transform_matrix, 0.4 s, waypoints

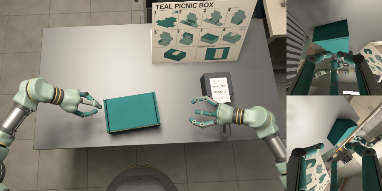R 515 -258 125, 26 84 -47, -3 50 87, 64, tips 0 -38 147, 35 20 147, -35 20 147. L 553 143 154, -13 -70 -70, 92 19 -35, 17, tips 0 16 147, 14 -8 147, -15 -8 146. Base. Camera 362 -37 1016, 25 -1 -97, -6 -100 0
right matrix: -0.964 -0.031 0.263 0.515 0.213 0.498 0.841 -0.258 -0.157 0.867 -0.474 0.125; gripper: 0.064; thumb: 0.000 -0.038 0.147; index: 0.035 0.020 0.147; middle: -0.035 0.020 0.147
left matrix: -0.380 0.916 -0.126 0.553 0.690 0.190 -0.698 0.143 -0.616 -0.353 -0.705 0.154; gripper: 0.017; thumb: 0.000 0.016 0.147; index: 0.014 -0.008 0.147; middle: -0.015 -0.008 0.146
base: 0.000 0.000 0.000

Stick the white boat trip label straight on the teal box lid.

right matrix: -0.888 0.196 0.415 0.517 0.456 0.267 0.849 -0.339 0.056 0.944 -0.326 0.133; gripper: 0.048; thumb: 0.000 -0.029 0.147; index: 0.026 0.015 0.146; middle: -0.026 0.015 0.147
left matrix: -0.366 0.920 -0.141 0.553 0.688 0.166 -0.706 0.146 -0.626 -0.356 -0.694 0.155; gripper: 0.002; thumb: 0.000 0.008 0.147; index: 0.006 -0.004 0.147; middle: -0.009 -0.005 0.147
